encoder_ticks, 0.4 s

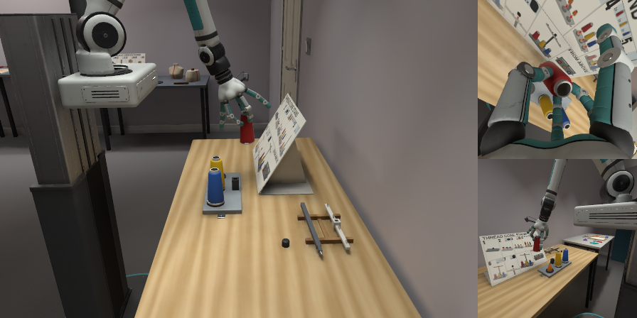R joints -29 25 138 67 -14 56, 470 163 239, 43 -1 -90, -10 -99 -3, 38, tips 0 -25 147, 90 -29 145, 16 23 146, -16 22 147, -98 -32 141. Torso joints 850. Base. Camera 418 -1050 589, 2 92 -39, 100 -3 -2
1722,2334,3615,2808,1891,2687,38,0,-25,147,90,-29,145,16,23,146,-16,22,147,-98,-32,141,850,0,0,2048

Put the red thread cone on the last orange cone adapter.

1657,2345,3630,3044,1826,2712,23,0,-16,143,89,-29,145,12,16,144,-12,16,144,-101,-33,139,850,0,0,2048
